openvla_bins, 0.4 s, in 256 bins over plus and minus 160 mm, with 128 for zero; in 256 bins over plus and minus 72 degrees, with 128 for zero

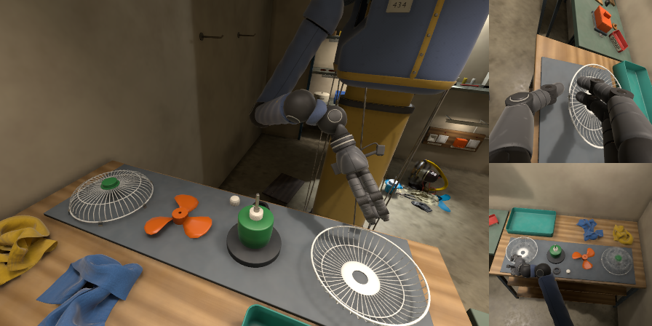R 331 126 576, 36 92 -15, -40 0 -92, 21, tips 0 -23 177, 15 21 178, -15 21 178. Base. Camera 490, 4 -86 -51

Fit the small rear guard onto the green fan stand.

128 130 129 128 128 128 36 128 128 128 128 128 128 128 128 128 128 128 128
